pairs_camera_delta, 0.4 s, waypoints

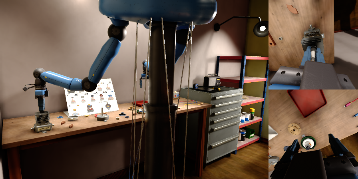R 114 -27 1825, -1 99 15, 97 -2 23, 94. L -600 121 1237, -1 99 15, 21 15 -97, 18. Base. Camera 464, 1 -99 -15

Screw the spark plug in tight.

R: position x=+0 y=+0 z=+0 | L: position x=+0 y=+0 z=+0 rotation rx=+0.0 ry=+2.0 rz=+0.3 grip=+15 | base forward=+0 left=+0 turn_left=+0.0
